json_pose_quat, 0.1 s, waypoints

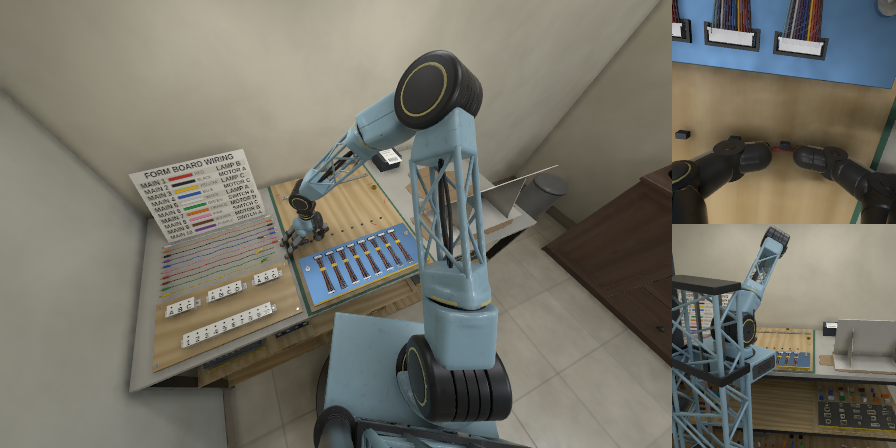R 509 379 12, 0 0 -100, -54 84 0, 19, tips 0 -23 157, 30 116 164, 0 19 160, -30 116 164. Base. Head 7 54. Camera 13 212 829, 59 7 -81, 12 -99 0
{"arm": {"position": [0.509, 0.379, 0.012], "rotation": [0.001, 0.284, -0.959, -0.002], "gripper": 0.019, "thumb": [0.000, -0.023, 0.157], "index": [0.030, 0.116, 0.164], "middle": [0.000, 0.019, 0.160], "ring": [-0.030, 0.116, 0.164]}, "base": [0.000, 0.000, 0.000], "head": [0.118, 0.938]}

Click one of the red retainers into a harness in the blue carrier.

{"arm": {"position": [0.510, 0.378, 0.029], "rotation": [0.001, 0.203, -0.979, -0.002], "gripper": 0.017, "index": [0.030, 0.115, 0.164], "middle": [0.000, 0.018, 0.159]}, "head": [0.105, 0.926]}
